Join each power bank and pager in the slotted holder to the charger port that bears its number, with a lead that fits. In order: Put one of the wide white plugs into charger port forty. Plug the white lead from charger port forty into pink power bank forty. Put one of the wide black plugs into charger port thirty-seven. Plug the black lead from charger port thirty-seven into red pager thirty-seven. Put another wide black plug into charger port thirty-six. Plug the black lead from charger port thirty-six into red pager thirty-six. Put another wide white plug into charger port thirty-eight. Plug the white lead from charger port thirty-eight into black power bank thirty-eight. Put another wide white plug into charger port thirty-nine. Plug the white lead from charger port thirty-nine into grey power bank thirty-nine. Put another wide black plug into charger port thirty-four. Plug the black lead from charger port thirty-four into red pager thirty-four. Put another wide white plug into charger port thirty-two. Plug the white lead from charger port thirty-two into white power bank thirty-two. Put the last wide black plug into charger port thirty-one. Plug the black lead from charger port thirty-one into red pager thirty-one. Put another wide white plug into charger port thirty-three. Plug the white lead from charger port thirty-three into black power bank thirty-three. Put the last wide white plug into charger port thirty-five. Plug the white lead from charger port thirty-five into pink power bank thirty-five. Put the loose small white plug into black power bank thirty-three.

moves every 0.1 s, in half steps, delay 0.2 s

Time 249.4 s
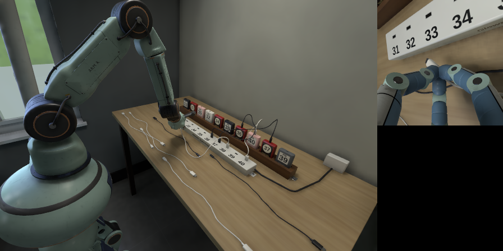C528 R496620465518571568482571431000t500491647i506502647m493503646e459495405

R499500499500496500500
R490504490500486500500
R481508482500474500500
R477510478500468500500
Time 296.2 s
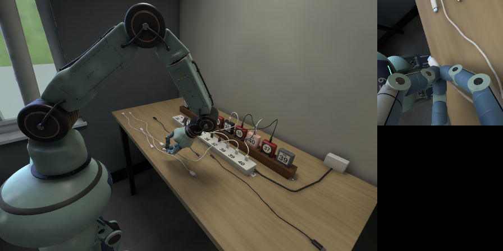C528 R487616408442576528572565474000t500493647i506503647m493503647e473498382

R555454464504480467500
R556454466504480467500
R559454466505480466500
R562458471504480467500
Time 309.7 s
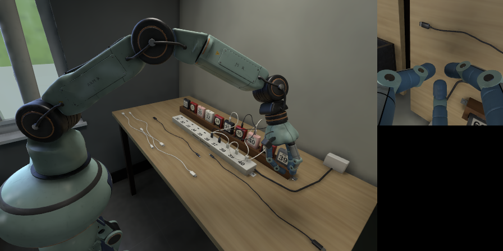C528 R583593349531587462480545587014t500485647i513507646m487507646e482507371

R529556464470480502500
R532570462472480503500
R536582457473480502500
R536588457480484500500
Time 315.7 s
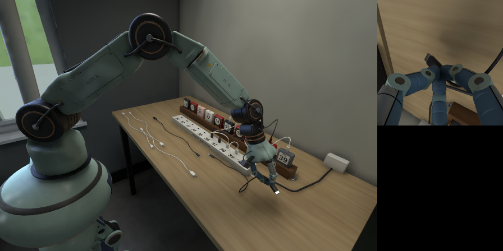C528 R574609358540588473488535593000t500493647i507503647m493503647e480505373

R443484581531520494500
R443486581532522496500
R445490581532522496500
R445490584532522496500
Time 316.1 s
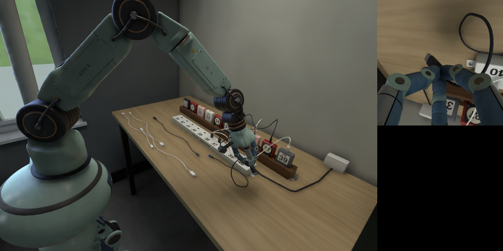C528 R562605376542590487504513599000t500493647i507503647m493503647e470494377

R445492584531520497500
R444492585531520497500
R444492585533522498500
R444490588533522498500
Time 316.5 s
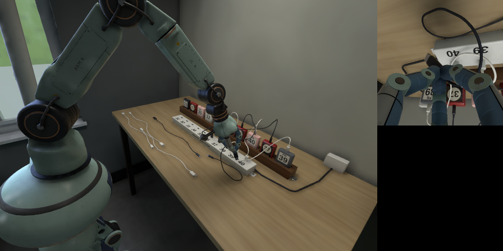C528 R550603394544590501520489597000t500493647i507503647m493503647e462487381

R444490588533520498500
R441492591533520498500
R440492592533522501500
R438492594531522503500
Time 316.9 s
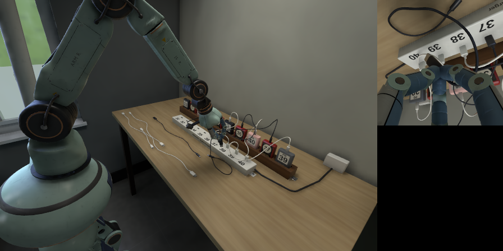C528 R537601415548586516536464586000t500493647i507503647m493503647e452482386

R438490597531520503500
R439492599531518503500
R443494598530518504500
R451502604528516505500
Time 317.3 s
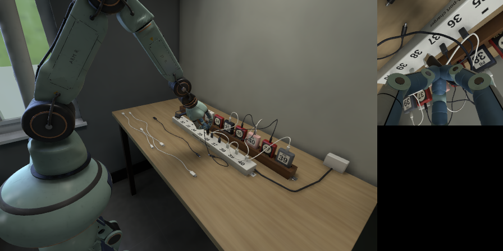C528 R524599435550582528549446569000t500493647i507503647m493503647e446479391

R465516603525514505500
R484532602521512504500
R497546600518510504500
R506554596516508504500
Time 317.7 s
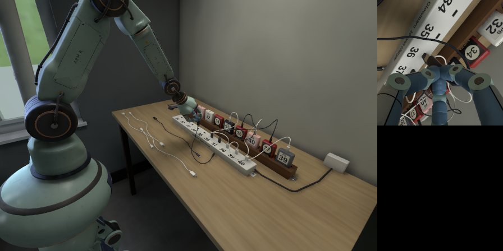C528 R517601454551578536557438553000t500493647i507503647m493503647e445481397

R511554586513506504500
R509532551507504501500
R503512520
hold
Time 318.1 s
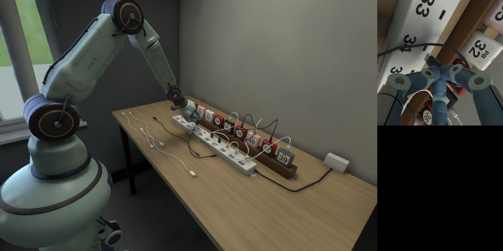C528 R518612474552576540562435543000t500493647i507503647m493503647e451494412

R501500499501498499500
R501500499
hold
R501500499
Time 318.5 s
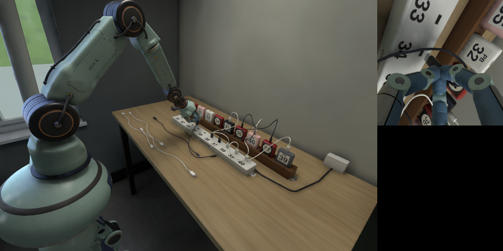C528 R518612474552575541562434543000t500493647i507503647m493503647e452494413

R507506499
R513512498500502500500
R510512499
R504510499
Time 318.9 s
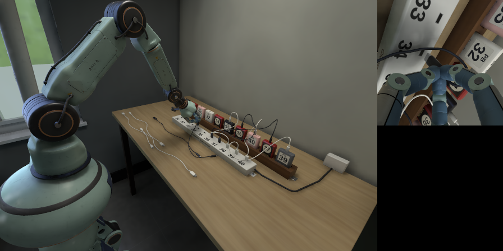C528 R520614474552575541562434542000t500493647i507503647m493503647e453495413

R500508500
hold
hold
hold
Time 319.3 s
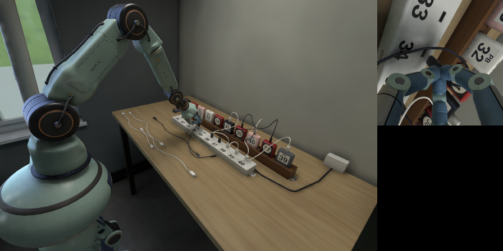C528 R520615474552575541562434542000t500493647i507503647m493503647e454496414

R499502499
R499504499
R499506501
R499506501
R500506500
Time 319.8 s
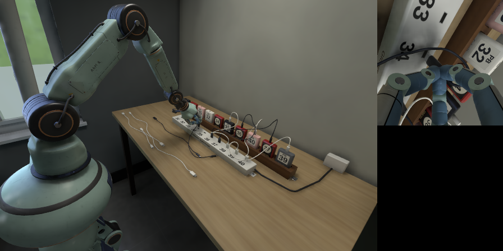C528 R520616474552575541562434542000t500493647i507503647m493503647e454497414

hold
R500502500
R500502500
hold
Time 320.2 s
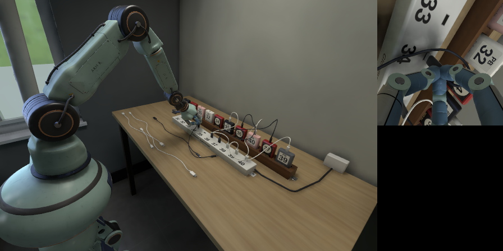C528 R520617474552575541562434542000t500493647i507503647m493503647e454497414

hold
R499504499
R499506499
R499510499
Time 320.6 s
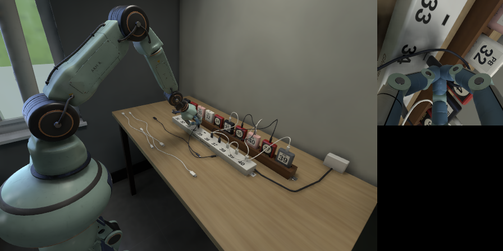C528 R520617474552575541562434542000t500493647i507503647m493503647e454497414

R497514497
R497518497500500503500
R497522497
R499524499
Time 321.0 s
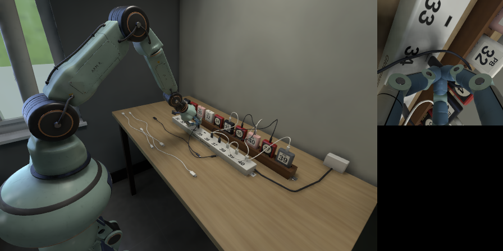C528 R519618473552574541562433542000t500494647i507505647m493505647e454498415

R500526497
R499528496
R499526499
R497522500
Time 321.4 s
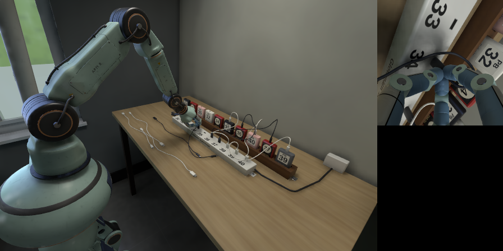C528 R519620473552574542562433541001t500496646i509508649m492507648e455499415

R497520503
R500520506
R503518506
R501516504
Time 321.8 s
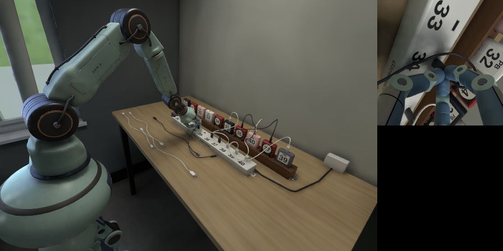C528 R519620473553574542562433541002t500497645i509509649m492509648e455499415

R501512501
R501504501
R503496503497500503500
R503492503
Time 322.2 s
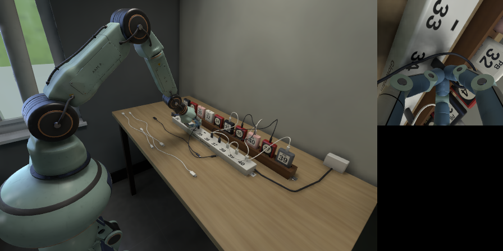C528 R519620473552574542562433541001t500497645i509508649m492508648e455499415

R503492503
hold
Ri490493494
R500502500t500506497i489493493m510493493
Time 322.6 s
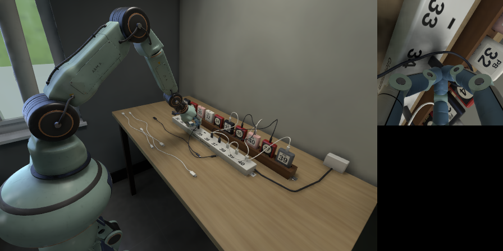C528 R519619473552575541563434542000t500495646i507505648m493505647e455498415

Ri488492492m512492492
Rt500508496i487492492m513492492
Ri486491490m513491491
Rt500509495i485490490m514491490
Rt500510494i484490489m515490489
R500502500
Rt500504496i490493492m510493492
Rt500494500i501499497m499499497
Rt500487501i509504499m491504499
Rt500488502i510505500m490505500
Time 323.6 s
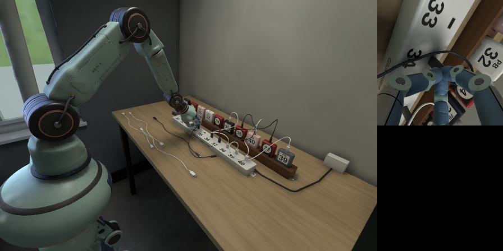C528 R520619473552575541563434542000t500495645i506505647m494505647e455498415

Ri508504501
Ri503502501m496502501
hold
hold
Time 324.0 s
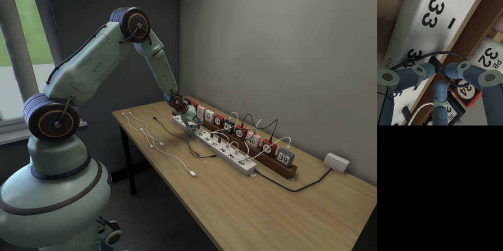C528 R520619473552575541563434542019t500482647i515509646m485509646e455498415

hold
R499500499
R496498499
R494494497
R490486493
R484478487
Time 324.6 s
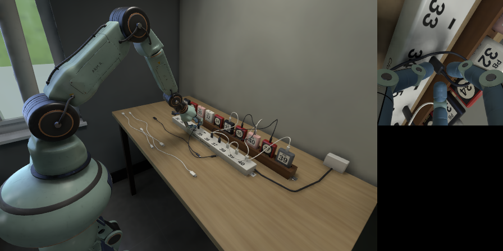C528 R519619473552575541563434542020t500482647i515509647m484509646e455498415

R477466480
R470456476
R460440469497500500500
R452428461496500499500
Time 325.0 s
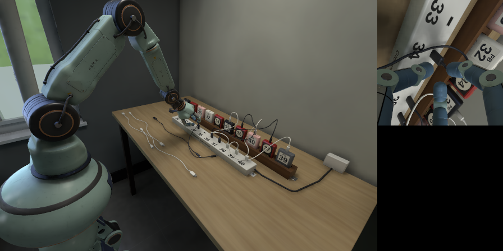C528 R514612469552575541562434542020t500482647i515509647m484509646e449491410

R449422461494502497500
R447418462
R447418465
R449418464
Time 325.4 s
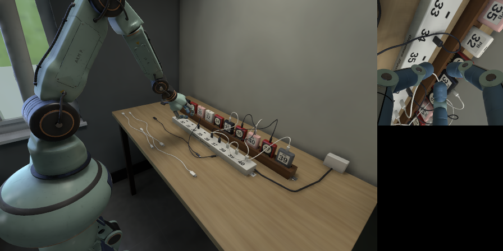C528 R505597462553575539562434543020t500482647i515509647m484509646e440481402

R449418464503498503500
R453424468506498503500
R472452480
R490486493501500501500
